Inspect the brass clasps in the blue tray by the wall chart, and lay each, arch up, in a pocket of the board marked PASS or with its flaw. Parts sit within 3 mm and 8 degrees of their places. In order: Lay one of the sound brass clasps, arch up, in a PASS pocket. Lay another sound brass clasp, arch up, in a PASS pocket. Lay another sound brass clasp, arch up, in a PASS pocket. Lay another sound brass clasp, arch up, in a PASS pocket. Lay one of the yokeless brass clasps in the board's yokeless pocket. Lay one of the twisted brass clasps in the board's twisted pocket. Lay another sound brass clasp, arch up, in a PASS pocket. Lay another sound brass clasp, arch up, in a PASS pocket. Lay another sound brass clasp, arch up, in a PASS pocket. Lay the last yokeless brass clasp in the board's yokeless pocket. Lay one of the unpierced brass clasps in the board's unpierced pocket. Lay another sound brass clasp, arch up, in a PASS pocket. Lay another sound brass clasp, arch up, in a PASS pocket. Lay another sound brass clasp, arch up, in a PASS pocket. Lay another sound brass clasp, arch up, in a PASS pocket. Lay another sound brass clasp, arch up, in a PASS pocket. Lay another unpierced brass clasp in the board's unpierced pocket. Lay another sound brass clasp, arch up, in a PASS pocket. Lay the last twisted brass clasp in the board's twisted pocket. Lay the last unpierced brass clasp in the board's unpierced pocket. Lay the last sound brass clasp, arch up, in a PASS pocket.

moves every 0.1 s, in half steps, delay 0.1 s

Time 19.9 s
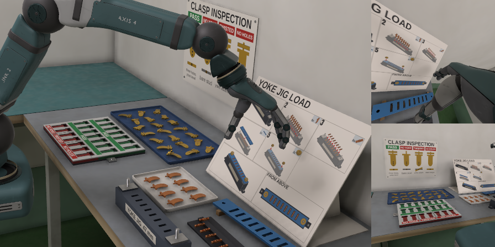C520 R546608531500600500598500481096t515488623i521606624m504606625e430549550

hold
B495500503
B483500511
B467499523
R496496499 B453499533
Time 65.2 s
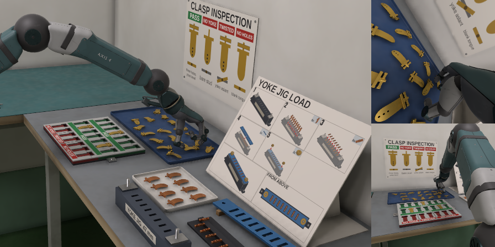C520 R515660635513597479584500554031t515515610i516578610m506543574e407574607

R498500501500500500500t500499501i500500499m500501500
Rt500501499i500498498m500500499
Rt500502499i500498499m500500497
Rt500501496i500501498m500500501
Rt500499500i500501500m500500502
Rt501499498i500502499m500500503
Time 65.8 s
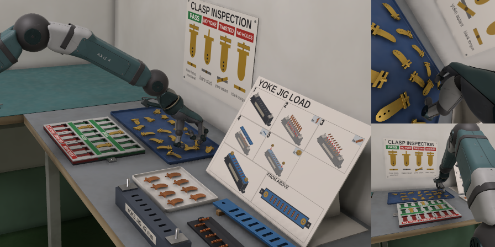C520 R515660635513597479584500554029t515516608i516577608m506543573e407574607

hold
Rt500500498
hold
R502496499501502502500
R502488499504506505500t499496505i499505508
R499478498507514513500t500492513i499515517
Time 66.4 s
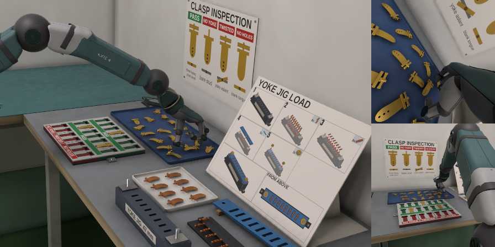C520 R515659635511597480585501552032t516515608i516580610m506543574e407574607

R496470495511522519500t497484516i500516515
R486472490512526521500t499487511
R473478484512528521500t501493504
R468486482510528522500
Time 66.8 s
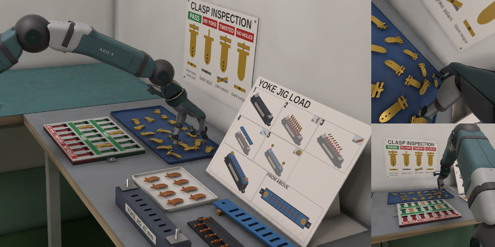C520 R511654633495599487592510537055t515499624i515596625m506543574e406573606

R471494483509528520500t502498500
R481500488508522516500t500498500
R487500492505516513500
R494500496503510508500
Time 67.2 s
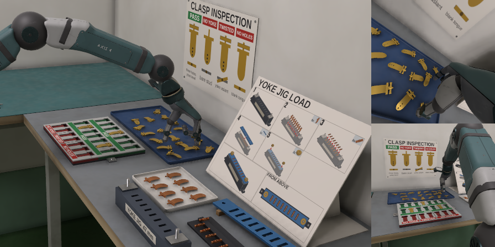C520 R506653631481598495595520523057t516498624i515596625m506543574e406573605

Rt499500500
hold
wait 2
R500510500
R502520499
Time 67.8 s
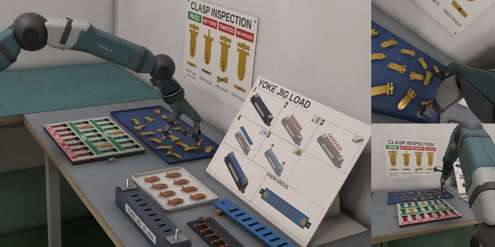C520 R506653631480598496596520521057t515498624i515596625m506543574e406573605

R502518499
R503510501
R503504509500498500500
R506500517500496500500
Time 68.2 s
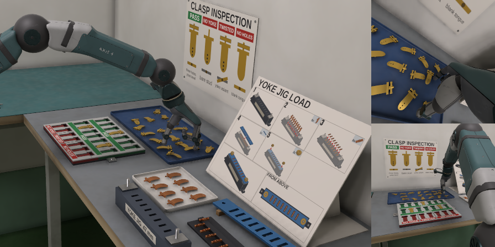C520 R506657631480598496596521521057t515498624i515596625m506543574e407574605

R503496514499494498500
R502490506498492494500t500505500i500494499
R506488504496486489500t501510496i500486488
R513490508494478483500t500512488i500486485
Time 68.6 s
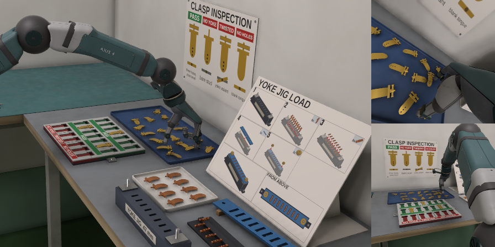C520 R507655633483598493595518526051t515501624i515591624m506543574e407574606

R524504513491476480500t500512483i500492487
R528516513491476480500t500506496i500500501m500500499
R528524513490476478500t499501498i500499497m500500501
R521524512490476478500t500500499i500499499m500500501
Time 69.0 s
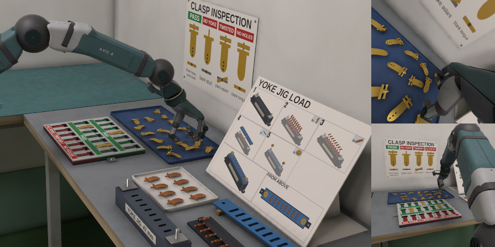C520 R513657635498599486591508541033t516514613i515580613m506543574e408575607

R512516509491480482500t500503496i500496497m500500498
R506512504493486487500t500499499i500501500m500500499
Rt500501500i501498499m500500498
Rt500498501i500501500m500500501
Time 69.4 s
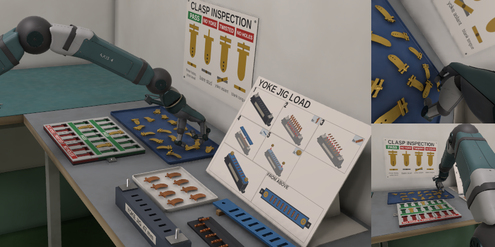C520 R516660636511597481586500552031t515515610i516578610m506543573e408575608

Rt500502500i500498500m500500499
R498500501t500503499i500498499m500500497
hold
Rm500500497
Rt500499497i500503499m500500504
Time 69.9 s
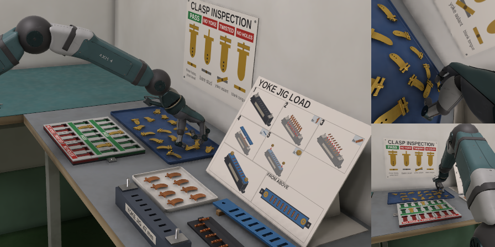C520 R516660636512597481586500552027t515517610i516576609m506543570e407575608

Ri500503499
hold
hold
R501510502494492496500
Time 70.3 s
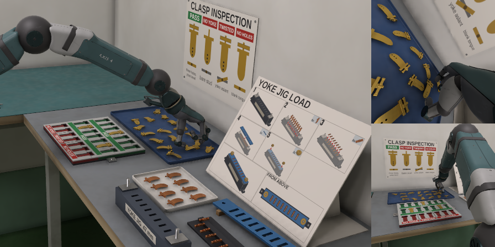C520 R516660636512597481586500552030t516516607i516578608m506543574e407575608

R501518504491486493500
R501518502492488494500
R500510500
hold
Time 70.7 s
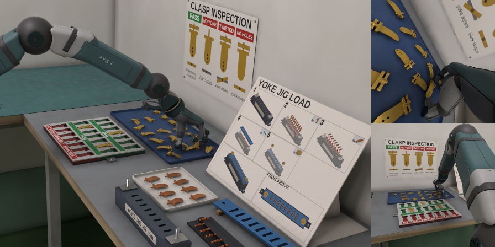C520 R516663637516596477582500558030t516516607i516578608m506543574e408576608

R500502500
Rt501503499i501495500
Rt501504499
Rt501505499i500495500
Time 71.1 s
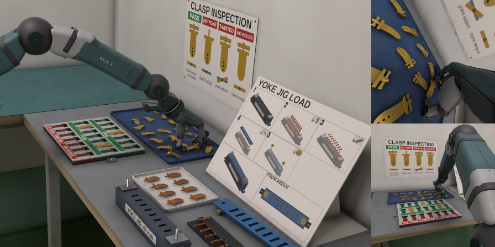C520 R516664637516596477582500558026t516518606i517575608m506543574e408576608

Rt500504500i500495500
Rt500501500i500499500
Rt500503499i501497499m500500497
hold
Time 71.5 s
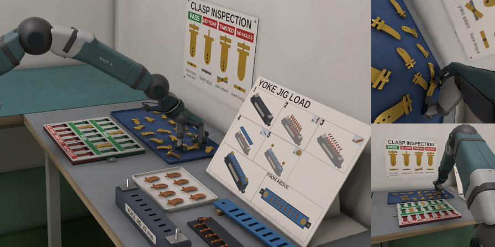C520 R516663637516596477582500558025t516519607i516574608m506544574e408576608

Rt500504499i500496499m500500497
Rm500500497
Rm500500497
Rm500500497
R500498500
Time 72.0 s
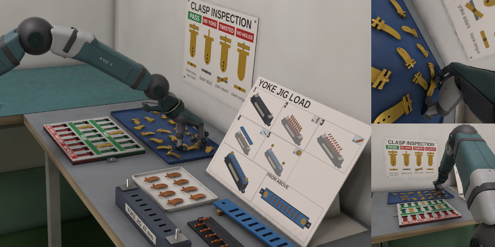C520 R516664637516596477582500558025t516519607i516574608m506544569e408576608

R500490500m500500497
R495480498501502502500
R476470492503504501500
R450470486503504501500m500501498
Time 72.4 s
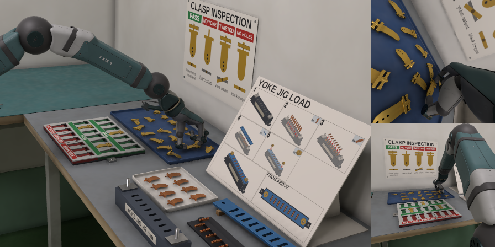C520 R515661636515596477582500557025t516519607i516574608m506544566e406573608

R422480479503506501500
R403490473503506503500
R391496468503506503500
R389498467503506503500
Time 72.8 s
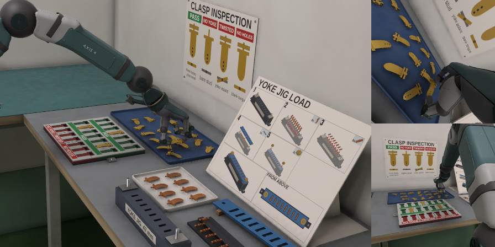C520 R499657632514597479584499554025t516519607i516574608m506545564e393559604

R386500466503506503500
R386500466503506503500
R389500467501506504500
R396500469502506506500
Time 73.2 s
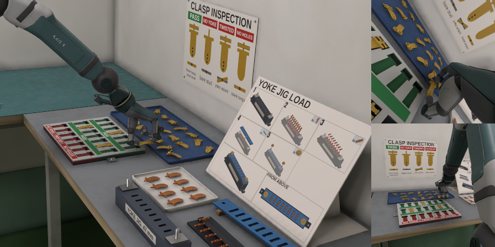C520 R475657625513597481586498551025t516519607i516574608m506545564e377549600

R410502472502506506500
R426504477503506503500
R452508485503504503500
R474512492501504504500
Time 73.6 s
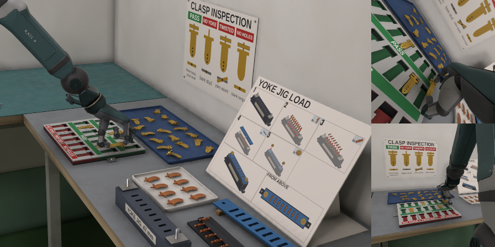C520 R457658620510598483588499547025t516519607i516574608m506545564e367544597

R490510495
hold
hold
hold
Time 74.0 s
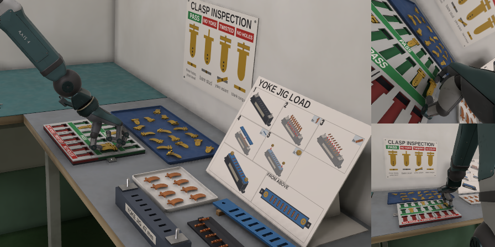C520 R455659619508598483589500546025t516519607i516574608m506545564e367544597

hold
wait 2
R501504502499498498500
R501510502
R499510503
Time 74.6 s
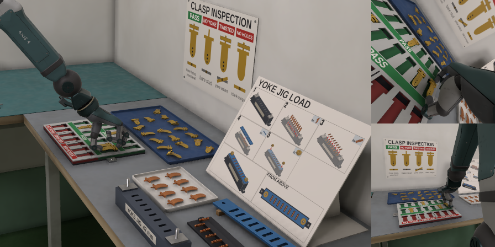C520 R455660619509598483588500547025t516519607i516574608m506545564e368544597

R498508501t500503499i501496499
R500504500t500501500i500499500
Rt500499500i500501500
R500502500t499497501i499504500
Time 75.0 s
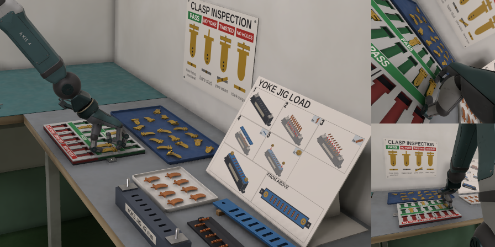C520 R455661619509598483588500547025t516519607i516574608m506545564e368544597

Rt499497501
hold
Rt500499500
Rt500499500
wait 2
R500492500i500501501
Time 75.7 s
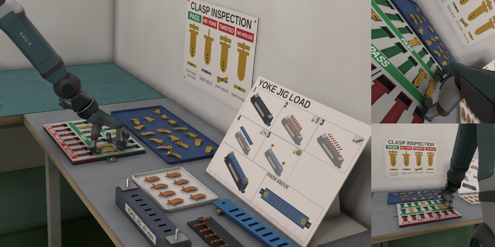C520 R455661619509598483588500547030t515516607i516578607m506545564e368544597

R503480501501502502500t500495505i499507508m500500502
R517466505503506503500t500490513i499516517m500499505
R535458509504508505500t499483516i500515515m500500506
R563466516505508507500t500488510m500500506
